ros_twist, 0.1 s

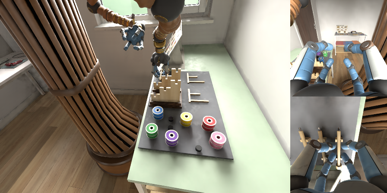R 411 183 32, 0 0 -100, -67 74 0, 32, tips 0 -26 178, 26 0 178, 0 25 179, -26 0 179. L 243 109 307, -5 -100 0, -71 3 71, 55, tips 0 38 179, 37 0 179, 0 -37 179, -37 0 179. Base. Camera 470 -690 602, -17 73 -66, 99 13 -11

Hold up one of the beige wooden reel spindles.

right_twist: {linear: {x: 0.000, y: 0.000, z: 0.000}, angular: {x: 0.00, y: 0.00, z: 0.00}}
right_gripper: {position: 0.023}
right_thumb: {thumb_x: 0.000, thumb_y: 0.000, thumb_z: 0.000}
right_index: {index_x: 0.000, index_y: 0.000, index_z: 0.000}
right_middle: {middle_x: 0.000, middle_y: 0.000, middle_z: 0.000}
right_ring: {ring_x: 0.000, ring_y: 0.000, ring_z: 0.000}
left_twist: {linear: {x: 0.000, y: 0.000, z: 0.000}, angular: {x: 0.00, y: 0.00, z: 0.00}}
left_gripper: {position: 0.056}
left_thumb: {thumb_x: 0.000, thumb_y: 0.000, thumb_z: 0.000}
left_index: {index_x: 0.000, index_y: 0.000, index_z: 0.000}
left_middle: {middle_x: 0.000, middle_y: 0.000, middle_z: 0.000}
left_ring: {ring_x: 0.000, ring_y: 0.000, ring_z: 0.000}
cmd_vel: {linear: {x: 0.000, y: 0.000}, angular: {z: 0.00}}
